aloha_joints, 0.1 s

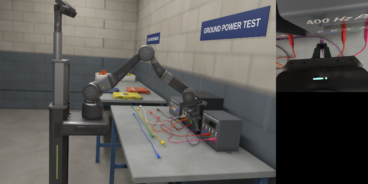R joints 16 58 63 9 41 -23, 712 -231 918, 34 1 -94, 2 -100 -1, 12. Torso joints 512. Base. Camera 84 -1546 1370, 18 97 -17, 98 -17 7
[0.281, 1.008, 1.095, 0.164, 0.712, -0.406, 0.11, 0.512, 0.000, 0.000, 0.000]

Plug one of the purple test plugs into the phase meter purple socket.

[0.278, 1.018, 1.074, 0.154, 0.719, -0.396, 0.06, 0.512, 0.000, 0.000, 0.000]
